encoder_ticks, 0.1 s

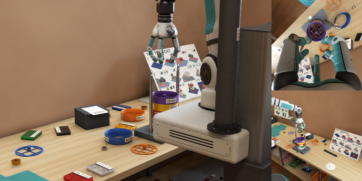R joints 30 9 105 0 65 -29, 477 -238 319, 0 0 -100, 100 -2 0, 54, tips 0 -36 146, 32 -11 146, 20 28 146, -20 28 146, -32 -11 146. Torso joints 653. Base. Camera -637 1180 646, 65 -72 -25, -74 -67 0
2386,2152,3245,2047,2792,1721,54,0,-36,146,32,-11,146,20,28,146,-20,28,146,-32,-11,146,653,0,0,2048

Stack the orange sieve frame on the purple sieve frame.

2376,2191,3147,2047,2854,1730,75,0,-47,146,44,-15,146,27,38,146,-27,38,146,-44,-15,146,653,0,0,2048
